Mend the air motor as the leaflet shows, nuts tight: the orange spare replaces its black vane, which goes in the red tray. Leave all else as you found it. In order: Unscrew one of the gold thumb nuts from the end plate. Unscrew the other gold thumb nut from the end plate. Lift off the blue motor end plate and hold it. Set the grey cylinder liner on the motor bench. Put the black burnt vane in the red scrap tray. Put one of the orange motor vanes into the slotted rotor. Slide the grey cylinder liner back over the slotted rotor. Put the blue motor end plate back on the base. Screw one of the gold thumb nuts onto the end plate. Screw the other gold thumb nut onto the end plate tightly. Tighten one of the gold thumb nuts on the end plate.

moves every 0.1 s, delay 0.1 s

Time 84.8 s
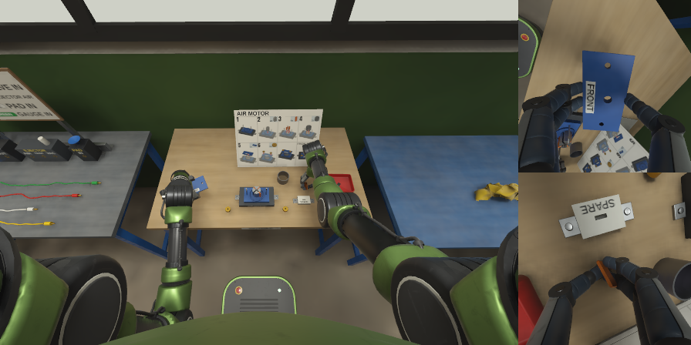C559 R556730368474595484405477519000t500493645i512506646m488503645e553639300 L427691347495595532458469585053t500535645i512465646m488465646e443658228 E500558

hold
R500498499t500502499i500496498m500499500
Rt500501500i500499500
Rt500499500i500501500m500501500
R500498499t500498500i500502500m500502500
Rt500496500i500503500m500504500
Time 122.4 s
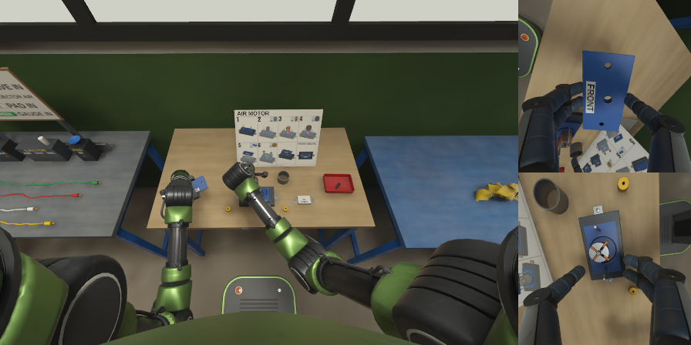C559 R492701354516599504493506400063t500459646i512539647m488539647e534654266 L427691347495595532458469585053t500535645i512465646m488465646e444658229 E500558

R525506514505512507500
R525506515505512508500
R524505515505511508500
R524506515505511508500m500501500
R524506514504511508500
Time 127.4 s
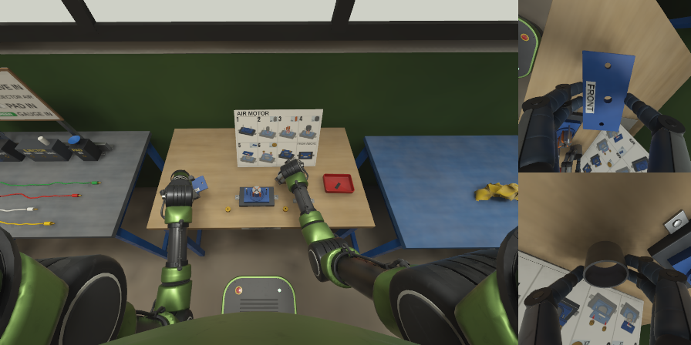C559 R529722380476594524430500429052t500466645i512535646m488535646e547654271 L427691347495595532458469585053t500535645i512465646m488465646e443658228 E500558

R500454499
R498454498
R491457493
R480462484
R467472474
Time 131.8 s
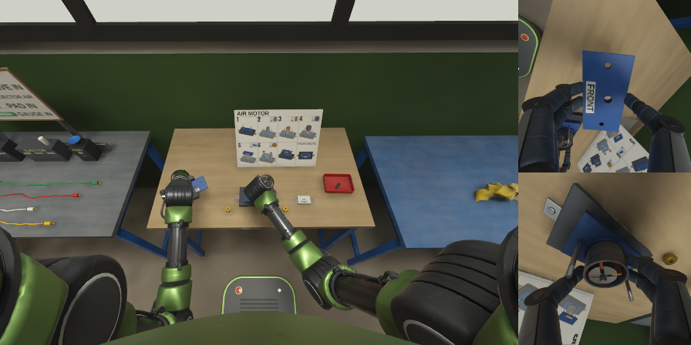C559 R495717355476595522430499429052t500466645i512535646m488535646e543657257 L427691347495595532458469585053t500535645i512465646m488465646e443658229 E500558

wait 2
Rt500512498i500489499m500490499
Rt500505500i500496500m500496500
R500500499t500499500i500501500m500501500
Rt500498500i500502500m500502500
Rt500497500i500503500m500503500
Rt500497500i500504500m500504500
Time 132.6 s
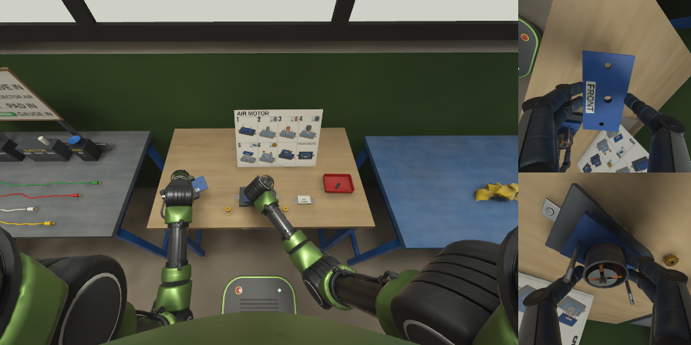C559 R495717355476595522430499429056t500463645i512537647m488537647e543657258 L427691347495595532458469585053t500535645i512465646m488465646e443658229 E500558

Rt500493500i500506500m500506500
R501499499
hold
hold
hold
hold
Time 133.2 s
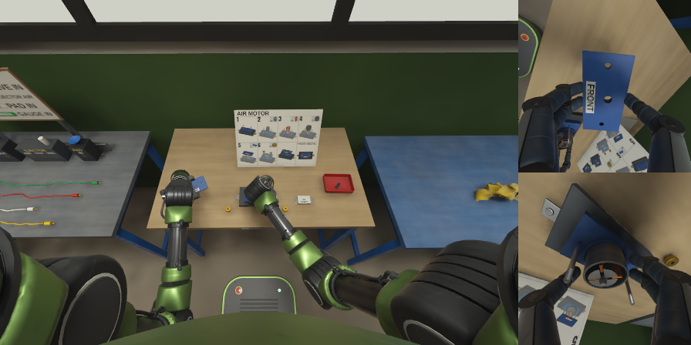C559 R495718355476595522430499429069t500456645i512543647m488542646e543657257 L427691347495595532458469585053t500535645i512465646m488465646e443658229 E500558

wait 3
R500489499
R500477499 L502499499
R500466499 L514500501498502501500
R502461499500499499500 L531502503496505501500
R509463496499497497500 L549504505493509501500
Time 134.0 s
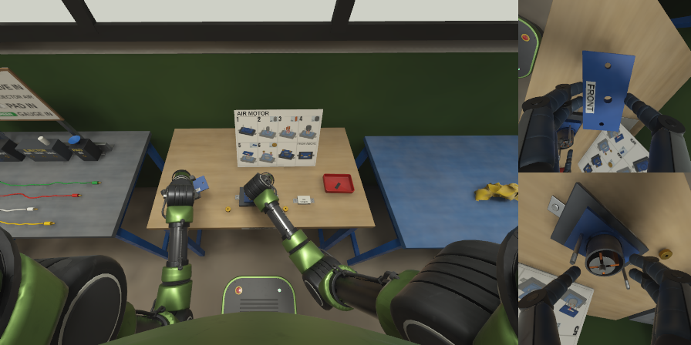C559 R495710355476594522430499429069t500456645i512543647m488542646e543657257 L429691347495595531459470586053t500535645i512465646m488465646e443658229 E500558

R518468492498494495500 L561505507491511502500
R531482486496489492500 L568506508490512502500
R541496481495485490500 L571506509490513501500
R548507477494483488500 L572506508490513501500
R551512476493482487500 L572506508490513500500
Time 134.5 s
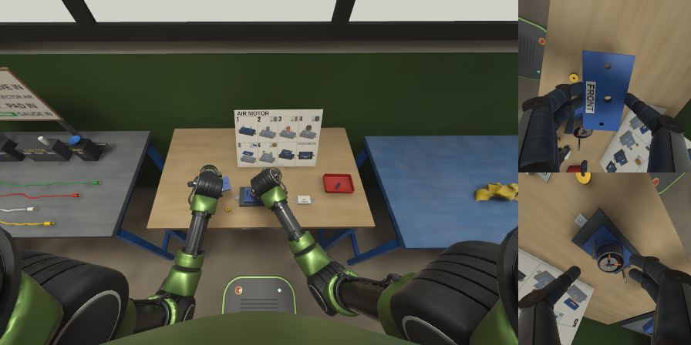C559 R506702350483597516439502420069t500456645i512543647m488542646e546658254 L455694350497598520474480594053t500535645i512465646m488465646e442659238 E500558

R551513476492481487500 L572506508490513500500
R550514477492481488500 L571507508489513499500
R543520480493484490500 L569508508490513499500
R534527484494487493500 L565511508491513498500
R521533489496492495500 L550516505493510498500
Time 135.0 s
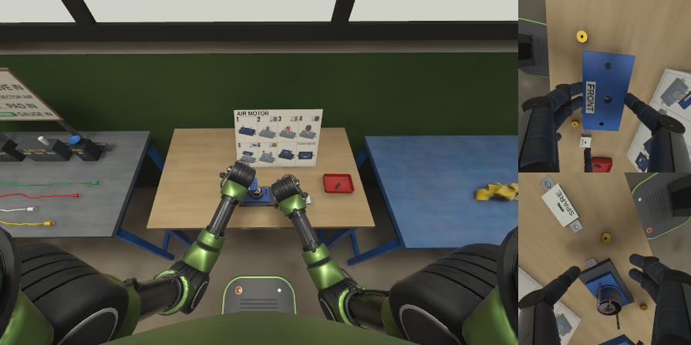C559 R525708341497600502462501408069t500456645i512543647m488542646e552659244 L483698354498600505492495599053t500535645i512465646m488465646e448658255 E500558

R510534493 L531521503
R503532497 L514518500498503499500
R500529498 L504511499
R499521499
hold
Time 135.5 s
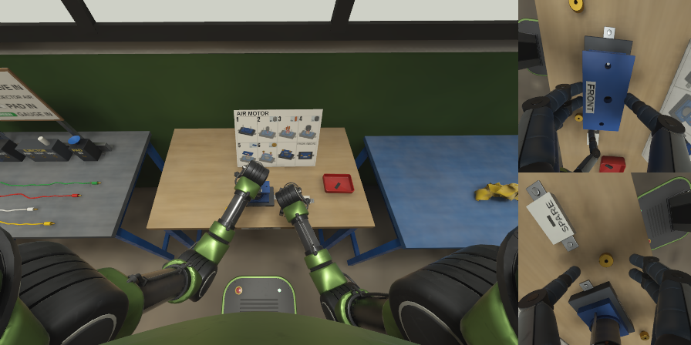C559 R529722339500600499467499406069t500456645i512543647m488542646e553659242 L494705355500600500499500600053t500535645i512465646m488465646e453656261 E500558

hold
hold
R500500499
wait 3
L500499499
hold
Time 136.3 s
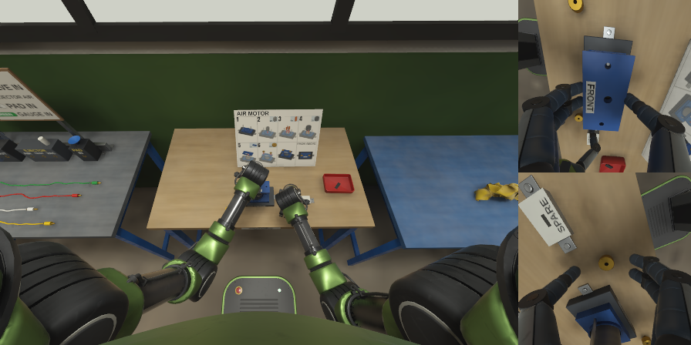C559 R529724339500600500467500406069t500456645i512543647m488542646e553659242 L494705355500600500499500600053t500535645i512465646m488465646e453656261 E500558

hold
L500499500
L500501500
L499503500
L499505499
L499506499
L500506499
L500506499501500500500
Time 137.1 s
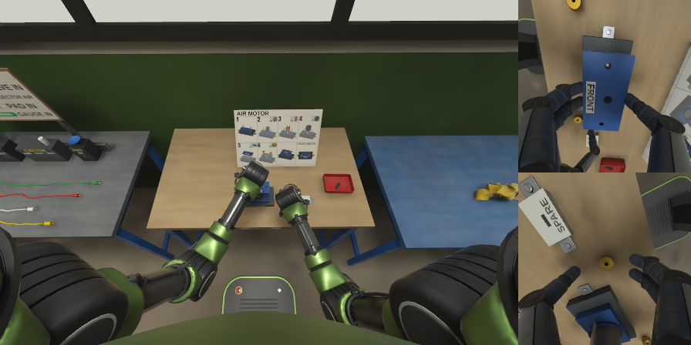C559 R529724339500600500467500406069t500456645i512543647m488542646e553659242 L494707355500600500499500600053t500535645i512465646m488465646e453656261 E500558

L500506499
L500507498
L500507498
L500506499
L500506499
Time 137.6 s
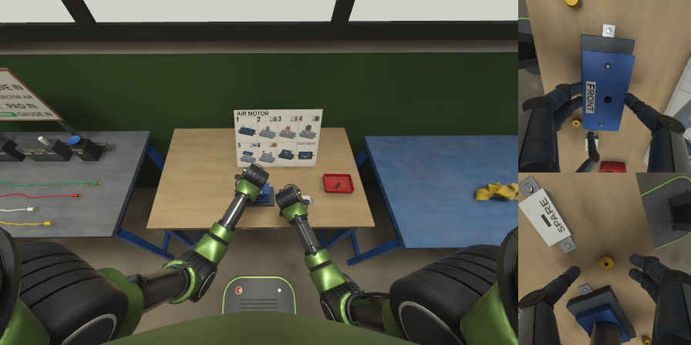C559 R529724339500600500467500406069t500456645i512543647m488542646e553659242 L494710355500600501499499600053t500535645i512465646m488465646e453656261 E500558

L499506499
L499506499
L499504499
hold
hold
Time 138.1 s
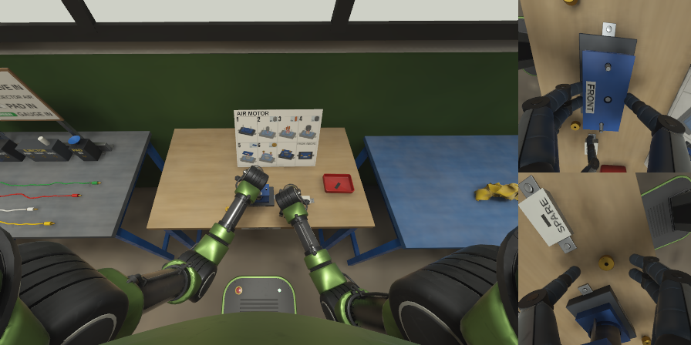C559 R529724339500600500467500406069t500456645i512543647m488542646e553659242 L494713355500600501499499600053t500535645i512465646m488465646e453656261 E500558

R499505499t500505500i500496500m500496500 L500500499t500484497i500514497m500513498
R498511499t500512500i500488500m500488500 Lt500494499i500505499m500505499
R498515499t500512500i500488500m500488500 Lt500501500i500499500m500499500
R499516499t500512500i500488500m500488500 Lt500502500i500498500m500498500
R499511499t500512500i500488500m500488500 Lt500503500i500497500m500497500
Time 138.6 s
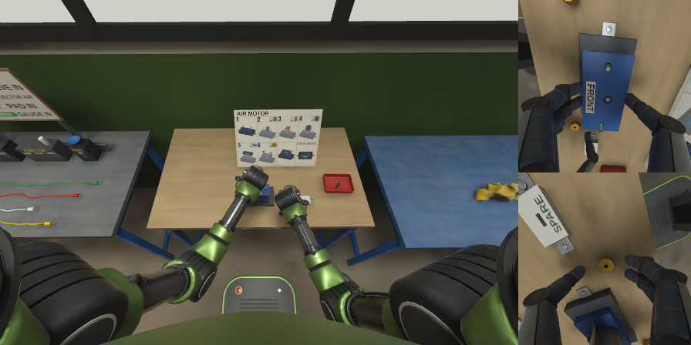C559 R529727339500600500467500406051t500466645i512534647m488534647e552659243 L494713355500600501499499600055t500536645i512464646m488464646e453656261 E500558

Rt500511500i500488500m500488500 L500498499t500504500i500496500m500496500
Rt500511500i500488500m500488500 L500488499t500506500i500494500m500494500
Rt500503499i500497499m500497499 L499476498500499500500i500496500m500496500
Rt500502500i500497500m500497500 L496466497
Rt500503499i500497499m500497499 L491464494500497500500
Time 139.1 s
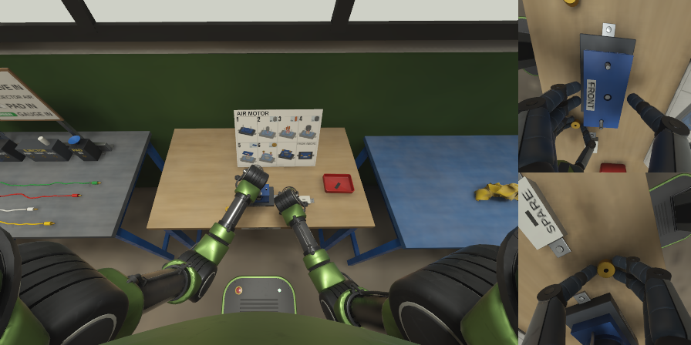C559 R529730339500600500467500406021t500481645i512519647m488519647e552659243 L494710355500600501499499600067t500542645i512458646m488458646e453656261 E500558

Rt500509497i500492498m500492498 L475476487500493500500
Rt500514495i500488496m500489496 L459492480499488500500
Rt500514495i500488496m500489496 L447506474499484500500
Rm500489496 L441512471499483500500
Ri500488496 L441515470500483501500
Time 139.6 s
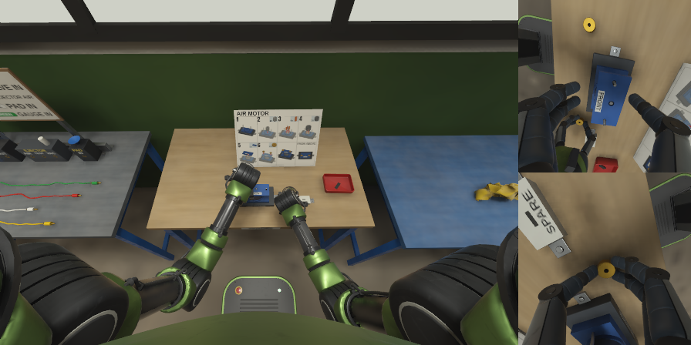C559 R529730339500600500467500406016t500483644i512517646m488517646e552659243 L483702350500600501488499599069t500543645i512458646m488458646e448658255 E500558

L443517471500483501500
L455523477500487501500
L468529484499490501500
L483533491
R501500499 L492534495
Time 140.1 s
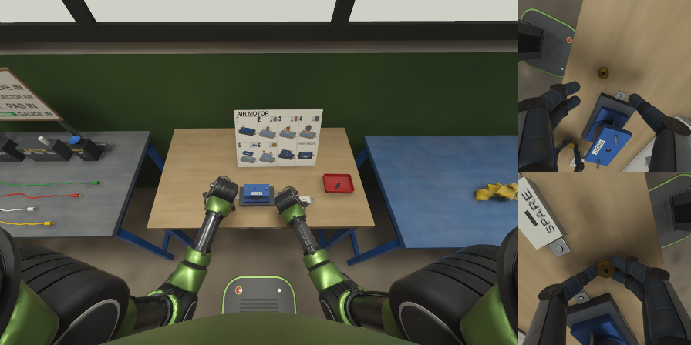C559 R529730340500600500467500406016t500484644i512517646m488516646e553659243 L463710340500600500467500594069t500543645i512458646m488457646e442659241 E500558

L498532498
R500497499 L499528499
R500485499 L500519499501500500500
R500469499
R499454499
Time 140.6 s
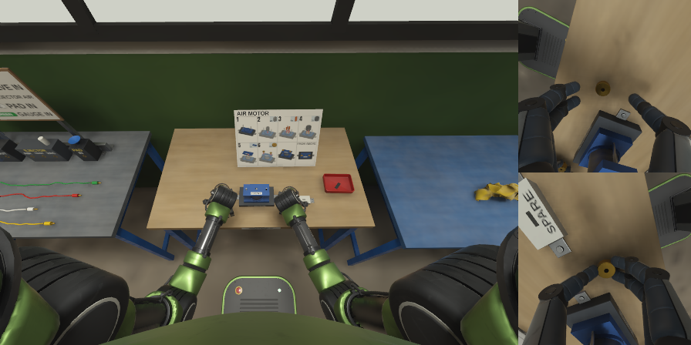C559 R529729339500600500467500406016t500484644i512517646m488516646e552659243 L460723339499600499465500594069t500543645i512458646m488457646e442659241 E500558

R497445501501499500500
R489445507500495500500
R479449514500491500500
R467462523500486500500
R459475529500482500500
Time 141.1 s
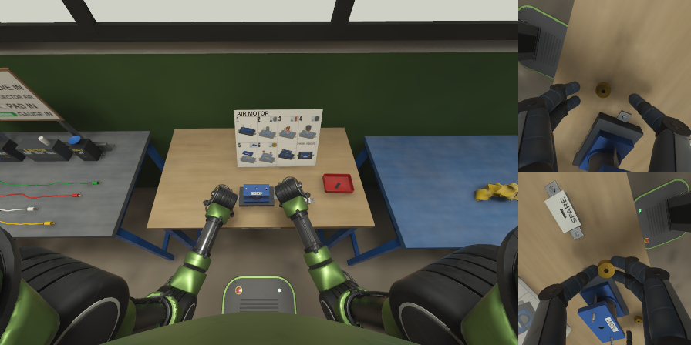C559 R526709342500600500471500404016t500484644i512517646m488516646e552659244 L460724339500600500465500594069t500543645i512458646m488457646e442659241 E500558

R456486530500481500500
R458490529500482500500
R466493522500485500500
R475494516500489501500
R486496509500493501500
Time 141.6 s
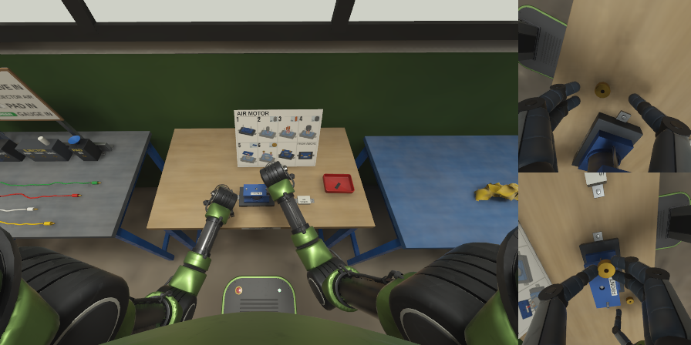C559 R510702353500600500495500400016t500484644i512517646m488516646e545657258 L461724339500600500465500594069t500543645i512458646m488457646e442659240 E500558

R494498504
hold
hold
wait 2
R500499499
hold
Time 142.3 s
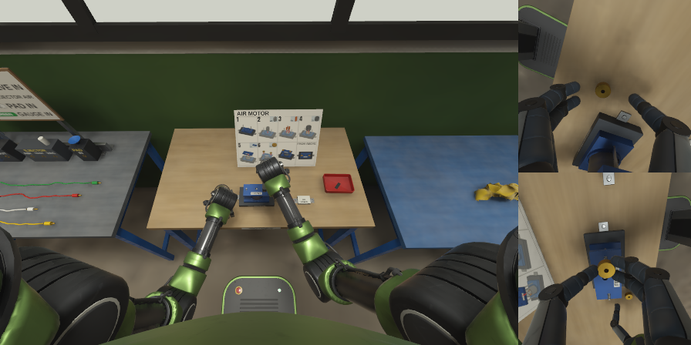C559 R506701356500600500501500400016t500484644i512517646m488516646e544656261 L460724339500600500465500594069t500543645i512458646m488457646e442659240 E500558

hold
R500500499
R500503499
R501505499
R501507499
R501507499
R500507499
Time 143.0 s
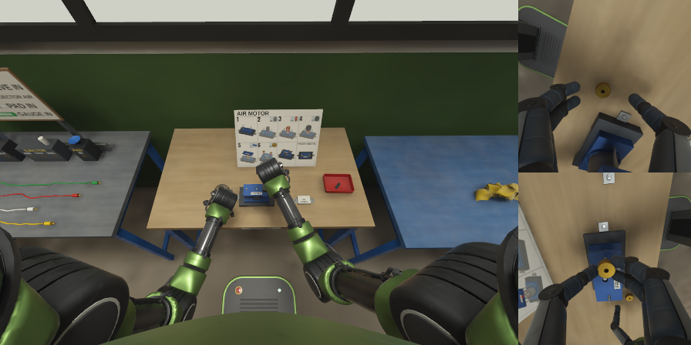C559 R506703356500600500501500400016t500484644i512517646m488516646e544656261 L460724339500600500465500594069t500543645i512458646m488457646e442659240 E500558

R500506499
R500507499
R500507499
R500507499
R500506499
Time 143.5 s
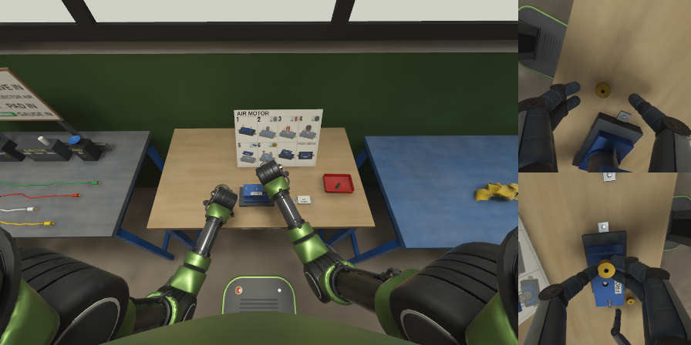C559 R506706356500600500501500400016t500484644i512517646m488516646e544656260 L460724339500600500465500594069t500543645i512458646m488457646e442659240 E500558

R500505499
hold
hold
hold
hold
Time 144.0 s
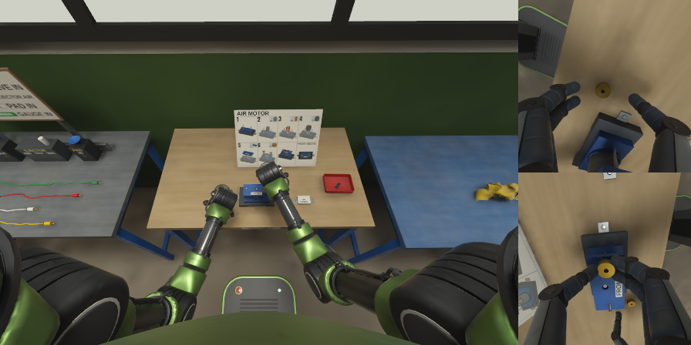C559 R506708356500600500501500400019t500482645i512518646m488518647e544657260 L460724339500600500465500594069t500543645i512458646m488457646e442659240 E500558

Rt500506498i500494498m500494498
Rt500501500i500499500m500500501
Rt500499500i500502500m500502500
Rt500497500i500503500m500503500
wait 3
Rt500499500i500501500m500501500
Rt500498500m500502500
Ri500501500
R506499494t500498501i500501500
R515497486
R517497474
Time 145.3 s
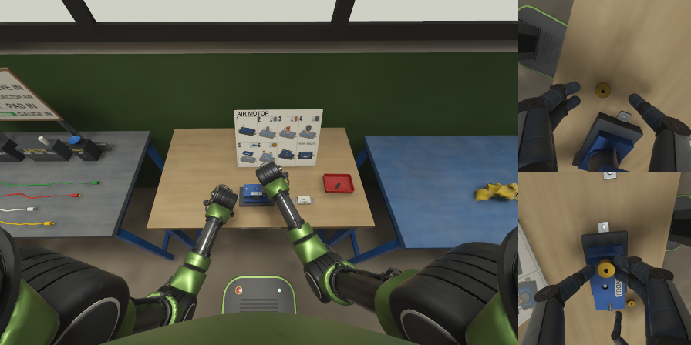C559 R506708356500600500501500400026t500478645i512521646m488521646e544657260 L460724339500600500465500594069t500543645i512458646m488457646e442659240 E500558

R512497462
R494499462
R472500473t500507498
R464499497
R473499521t500503499
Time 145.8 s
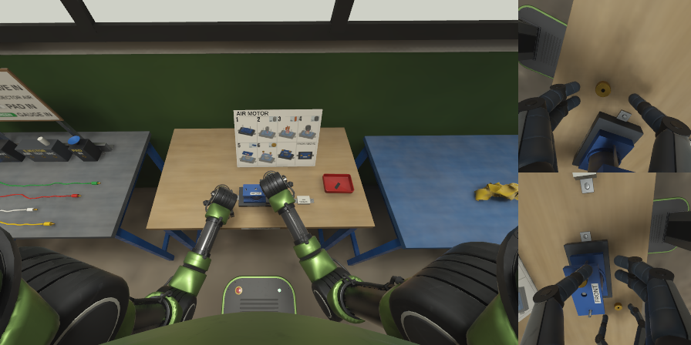C559 R507707344499600500500500400029t500476646i512522646m488522646e548658250 L460724339499600500465500594069t500543645i512458646m488457646e441659240 E500558

R494500532t500501500
R511500528t500499500
R524500515t500496501
R531499501t500494501
R529500483t500498501
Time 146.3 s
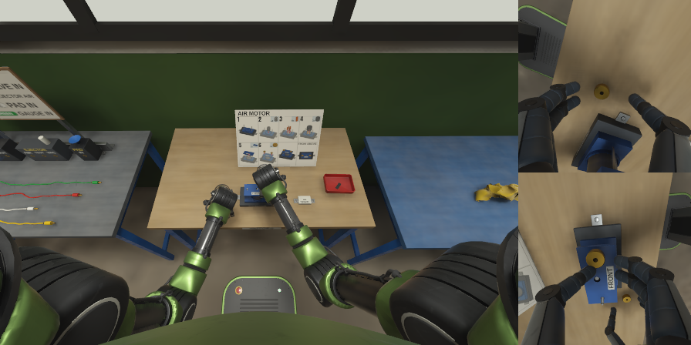C559 R505707353500600500501500400027t500477645i512522646m488522646e545657258 L461724339500600500465500594069t500543645i512458646m488457646e443659240 E500558

R517500466t500502500
R496500463t500505500
R472501474t500508499
R464500497
R474500521t500503499
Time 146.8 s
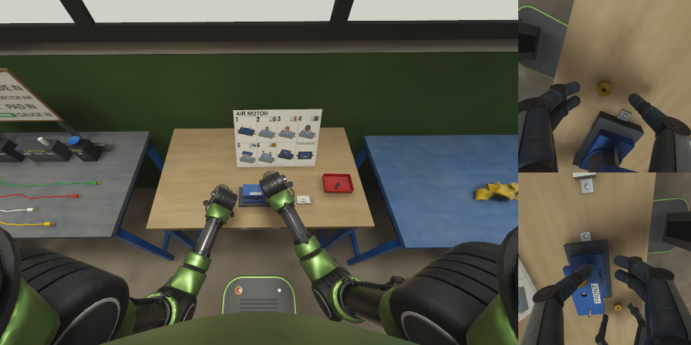C559 R507707344499600500500500400029t500476646i512522646m488522646e547658250 L460724339499600500465500594069t500543645i512458646m488457646e441659240 E500558

R494500531
R512500528t500499500
R524499514
R531499500t500495501
R528500483
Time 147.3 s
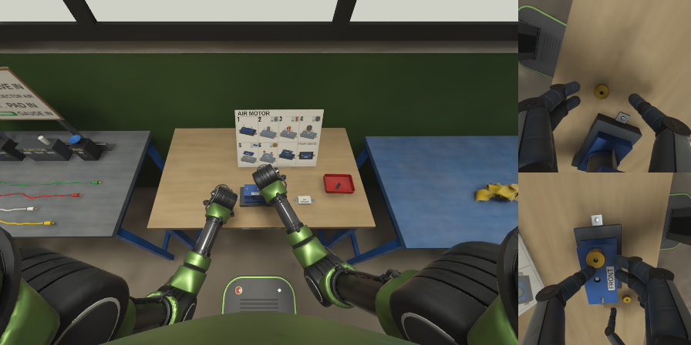C559 R505707353500600500501500400028t500477646i512522646m488522646e545657258 L461724339500600500465500594069t500543645i512458646m488457646e443659240 E500558

R517500466
R497500463t500505499
R473501473t500509498
R464500496t500508498
R473499521t500505499
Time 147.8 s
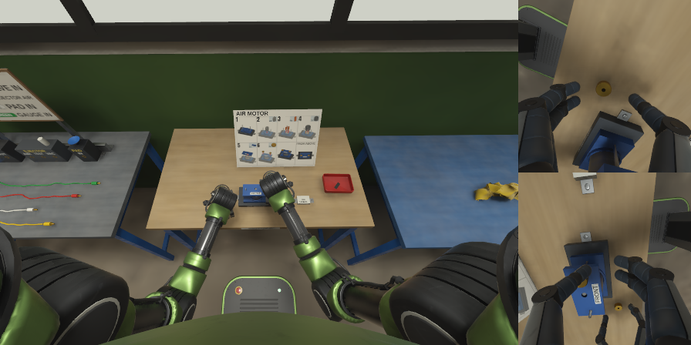C559 R507707344500600500500500400029t500475646i512522646m488522646e547658250 L460724339499600500465500594069t500543645i512458646m488457646e441659240 E500558

R494500531t500501500
R512500528t500499500
R524500514t500496501
R531500500t500494502
R529501482
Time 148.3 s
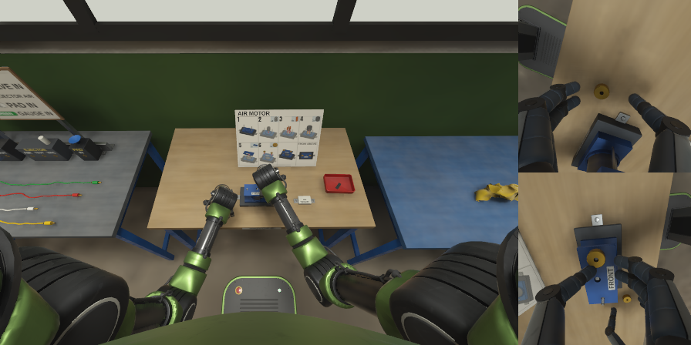C559 R505707353500600500501500400027t500478645i512522646m488522646e545657258 L461724339500600500465500594069t500543645i512458646m488457646e443659240 E500558

R517501465
R497500463t500504499
R472500473t500508498
R464499497t500507498
R473499521t500504499
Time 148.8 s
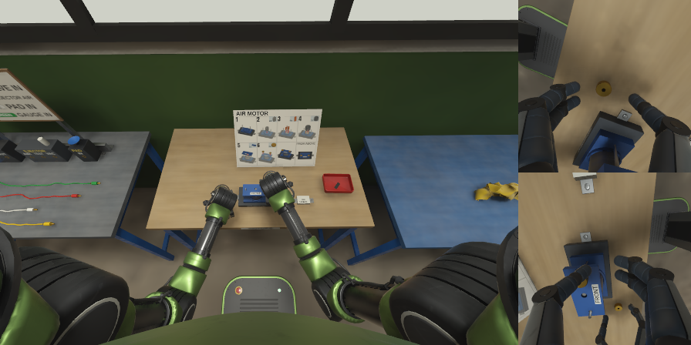C559 R507707344500600500500500400030t500475646i512522646m488522646e547658250 L460724339499600500465500594069t500543645i512458646m488457646e440659240 E500558

R494501531t500501500
R512500527t500500501
R524500514t500495501
R531500500t500495501
R528501483t500498500
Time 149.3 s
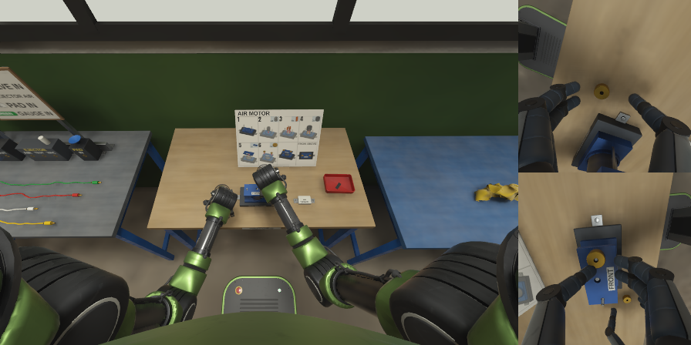C559 R504707353499600500501500400027t500478645i512522646m488522646e545657258 L461724339500600500465500594069t500543645i512458646m488457646e443659240 E500558

R517501466
R496500463t500504500
R473500473t500508499
R464499495t500508499
R472499520t500504499
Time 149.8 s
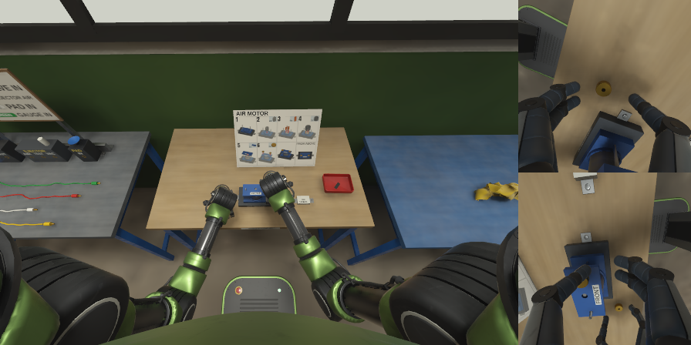C559 R508708344500600500500500400029t500475646i512522646m488522646e547658250 L460724339499600500465500594069t500543645i512458646m488457646e440659240 E500558

R493501531t500501500
R512500528t500499500
R519500517
R517500506t500494501
hold
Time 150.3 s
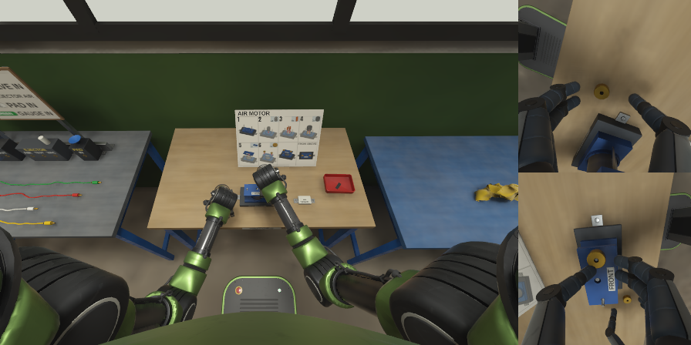C559 R505707353500600500501500400027t500478645i512522646m488522646e545657258 L461724339500600500465500594069t500543645i512458646m488457646e443659240 E500558

hold
hold
Rt500502500
R502500498t500503500
R510500494t500504499
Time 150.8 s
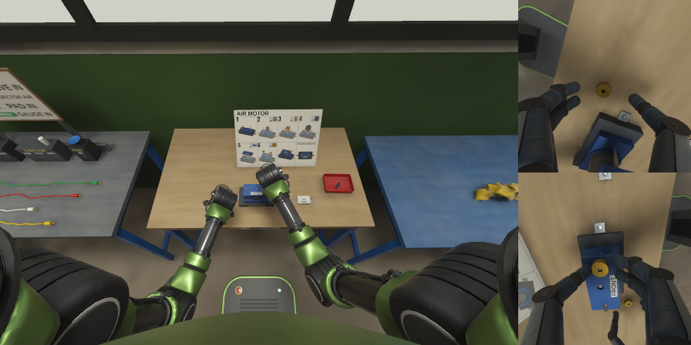C559 R506708354500600500501500400031t500473646i512522646m488522646e545657259 L460724339500600500465500594069t500543645i512458646m488457646e442659240 E500558

R517500488t500505499
R516500474
R506500463t500507499
R484500467t500509498
R464500483t500510498
